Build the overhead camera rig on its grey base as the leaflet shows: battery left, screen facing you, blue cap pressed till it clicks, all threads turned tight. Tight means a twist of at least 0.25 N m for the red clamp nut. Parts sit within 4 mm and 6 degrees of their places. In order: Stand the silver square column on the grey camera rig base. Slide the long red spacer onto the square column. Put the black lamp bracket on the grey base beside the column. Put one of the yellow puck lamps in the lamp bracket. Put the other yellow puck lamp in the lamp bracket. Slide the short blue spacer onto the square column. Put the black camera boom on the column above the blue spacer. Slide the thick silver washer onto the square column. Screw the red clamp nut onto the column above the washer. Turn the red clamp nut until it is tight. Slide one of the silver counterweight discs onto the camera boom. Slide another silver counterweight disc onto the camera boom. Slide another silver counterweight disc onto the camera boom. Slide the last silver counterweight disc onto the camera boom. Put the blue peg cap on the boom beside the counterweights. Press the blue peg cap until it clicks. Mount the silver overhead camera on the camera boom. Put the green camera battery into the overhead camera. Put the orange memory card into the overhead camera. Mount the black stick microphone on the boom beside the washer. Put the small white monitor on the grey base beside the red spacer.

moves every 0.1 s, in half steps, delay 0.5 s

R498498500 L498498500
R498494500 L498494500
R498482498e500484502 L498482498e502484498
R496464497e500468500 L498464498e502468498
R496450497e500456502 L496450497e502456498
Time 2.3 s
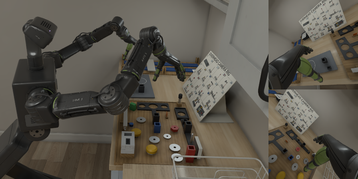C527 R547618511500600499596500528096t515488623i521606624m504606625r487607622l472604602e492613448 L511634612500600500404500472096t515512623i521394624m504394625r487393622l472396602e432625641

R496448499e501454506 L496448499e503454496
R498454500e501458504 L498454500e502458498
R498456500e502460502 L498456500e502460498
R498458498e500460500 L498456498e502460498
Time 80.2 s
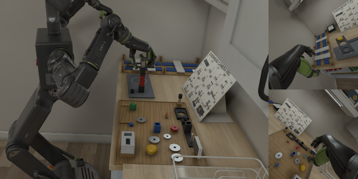C527 R520603510517598503596483520040t515519624i524574625m506574625r490540566l478539560e458608448 L466605692516598506408517464060t515490624i524416626m506415626r490460566l479461559e383608705

hold
hold
hold
hold
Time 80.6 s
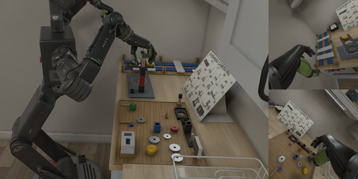C527 R521603517517598503596483520040t515519624i524574625m506574625r490540566l478539560e459608457 L467605698516598506408517464060t515490624i524416626m506415626r490460566l479461559e385608714

hold
hold
R505518485500498500500t500492500i500508500m500509500
R511540471500496502500t500489500i500511500m500512500
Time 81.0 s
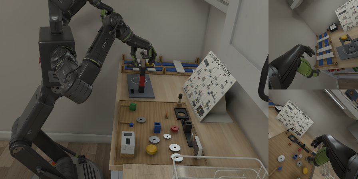C527 R521603516517598504596482520040t515519624i524574625m506574625r490540566l478539560e459608457 L467604697516598506409518464060t515490624i524416626m506415626r490460566l479461559e384608713

R515560460499492504500m500509500
R518574450499488504500
R519580446497484504500
R519582446497480506500i500501500
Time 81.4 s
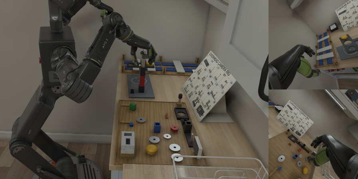C527 R521605515517598504596483520044t515518624i524576625m506577625r490540566l478539560e458609456 L467604698516598506409518464060t515490624i524416626m506415626r490460566l479461559e384608713

R519582446499478506500
R519584448499478506500e466520497
R519584448497478506500e478514498
R520582451495478505500e492510501
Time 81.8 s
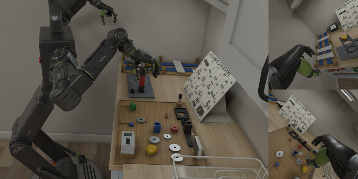C527 R525620505514599504595486529062t515509624i524585625m506585625r490540566l478539560e447616453 L467604697516598506409518464060t515490624i524416626m506415626r490460566l479461559e384609713

R520584451495478507500e498502500
R518584452497478506500
R518588454497480506500
R517586458495482503500
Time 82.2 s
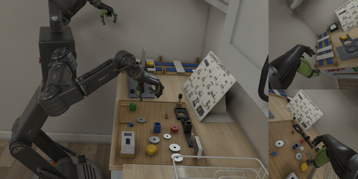C527 R529637495509600505590490542063t515508624i524586625m506585625r490540566l478539560e440619452 L467604697516598506409518464060t515490624i524416626m506415626r490460566l479461559e384609713

R514582466495484503500
R510574473498488502500
R505562483
R501546492498498500500
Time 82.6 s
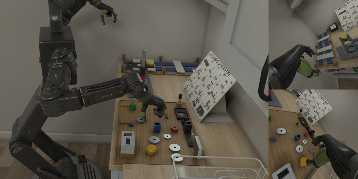C527 R533658483502600503581496558063t515508624i524586625m506585625r490540566l478539560e440620452 L467604697516598506409518464060t515490624i524416626m506415626r490460566l479461559e384609713

R500522500
R498506502
hold
hold
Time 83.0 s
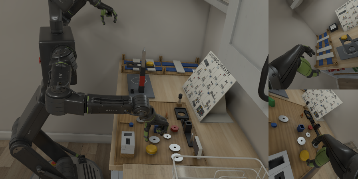C527 R535675476500600501576499565063t515508624i524586625m506585625r490540566l478539560e444618452 L467604697516598506409518464060t515490624i524416626m506415626r490460566l479461559e384609713

hold
hold
R502498502
R501498504
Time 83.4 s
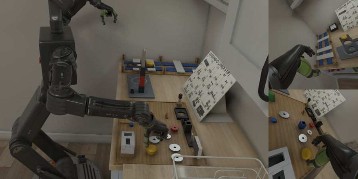C527 R536679476500600500576500565063t515508624i524586625m506585625r490540566l478539560e445618453 L467604697516598506409518464060t515490624i524416626m506415626r490460566l479461559e384609713

hold
R499496504
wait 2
R496512499
R494528499502498502500
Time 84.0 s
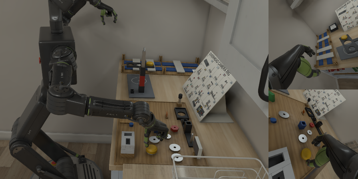C527 R536679476501600500576500565063t515508624i524586625m506585625r490540566l478539560e445618453 L467604697516598506409518464060t515490624i524416626m506415626r490460566l479461559e384609713

R494536499
R498536500
R498530502
R498522502
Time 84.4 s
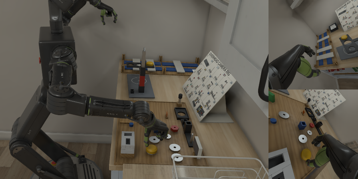C527 R536678477501600500576500565063t515508624i524586625m506585625r490540566l478539560e445618453 L467604697516598506409518464060t515490624i524416626m506415626r490460566l479461559e384609713

hold
R500502500
hold
Rt500513500i500488500m500488500
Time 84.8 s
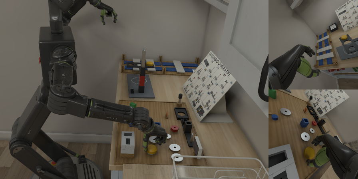C527 R535687476499600501575500566063t515508624i524586625m506585625r490540566l478539560e447618453 L467604697516598506409518464060t515490624i524416626m506415626r490460566l479461559e384609713

hold
Rt500512500i500488500m500488500
Rt500504500i500499500m500498499
Rt501516497i499495498m500494497r500500497l501500498
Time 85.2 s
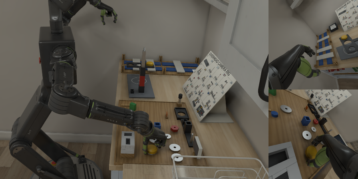C527 R535689476500600501575500566063t515508624i524586625m506585625r490540566l478539560e447618453 L467604697516598506409518464060t515490624i524416626m506415626r490460566l479461559e384609713

Rt502527494i499490498m499490496
R498492502t502528493i499488498m499488496r500500497l501500497
R500480502t502528492i499484497m500485496r500500497
R500466500i498484497m500484496l501500497
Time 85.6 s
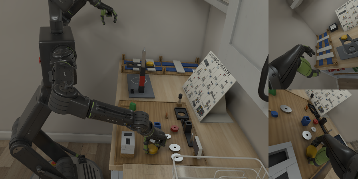C527 R535689476500600501575500566045t515516625i524576626m506576626r490540566l478539560e447618453 L467604697516598506409518464060t515490624i524416626m506415626r490460566l479461559e384609713

R498456500r500500497
R498456500r500500497l500500498e492506499
R500462502m500485496l500500498e496506499
R500474502r499501498l500501498e498502500
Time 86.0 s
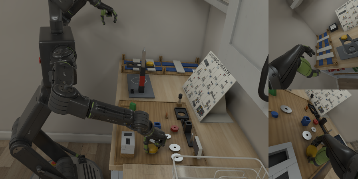C527 R535688477499600501575500566043t515519624i524577625m506576625r490540563l479539557e447618453 L467604697516598506409518464060t515490624i524416626m506415626r490460566l479461559e384609713

Re500500500
R498496500
Rr500501498l500501499
hold
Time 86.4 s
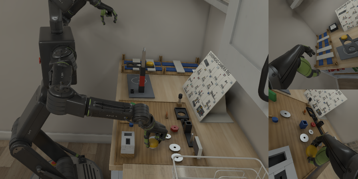C527 R535680476500600501575500566042t515518624i524576625m506575625r491540559l479539554e445618453 L467604697516598506409518464060t515490624i524416626m506415626r490460566l479461559e384609713

R497484506
R492462515r500502499l500501499
R482444534
R470438560498500502500
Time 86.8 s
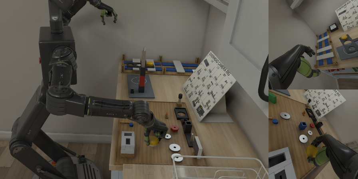C527 R535678476499600501575500566042t515518624i524576625m506576625r490541558l479540552e445618452 L467604697516598506409518464060t515490624i524416626m506415626r490460566l479461559e384609713

R463442579498498502500e484510499
R463452589500494500500
R465458594500490500500
R464466596500486502500
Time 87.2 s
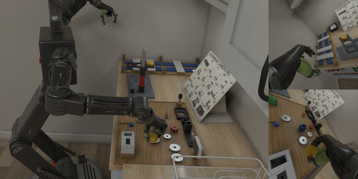C527 R533671480500600501575500566042t515518624i524576625m506576625r490543556l478542551e442619452 L467604697516598506409518464060t515490624i524416626m506415626r490460566l479461559e384609713

R466466598500484500500
R470470600500484500500
R472472601500482500500
R472474601500482500500
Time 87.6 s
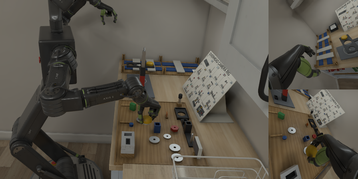C527 R526661496500600500573500568042t515518624i524576625m506576625r490543556l478542551e440620452 L467604697516598506409518464060t515490624i524416626m506415626r490460566l479461559e384608713

R473476603502480500500
R475478603502480500500
R477478604500480500500
R477480604500478500500
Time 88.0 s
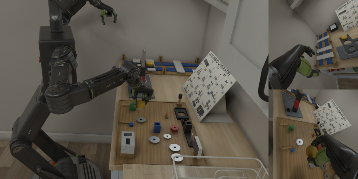C527 R519654517499600499565501576042t515518624i524576625m506576625r490543556l478542551e445617453 L467604697516598506409518464060t515490624i524416626m506415626r490460566l479461559e384608713

R479480604500478500500
R481482604500478500500e584458558
R483484605502478500500
R483484605502478500500
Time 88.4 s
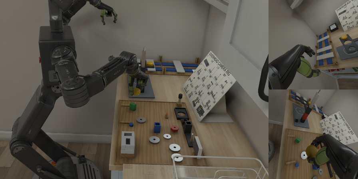C527 R513650540500600499553501585042t515518624i524576625m506576625r490543556l478542551e458612456 L467604697516598506409518464060t515490624i524416626m506415626r490460566l479461559e384608713

R483486605500478500500
R487488605500478500500
R489488606502478498500e560472595
R489490606502480498500e551474597
